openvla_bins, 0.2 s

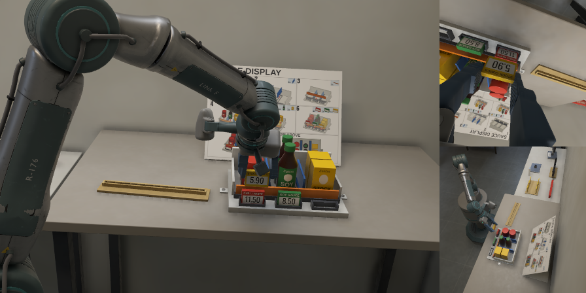R 61 56 1081, -5 53 85, -100 -6 -1, 55. Base. Camera 581, 5 -92 -38

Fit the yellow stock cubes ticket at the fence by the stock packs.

165 125 132 128 128 128 134 128 128 128
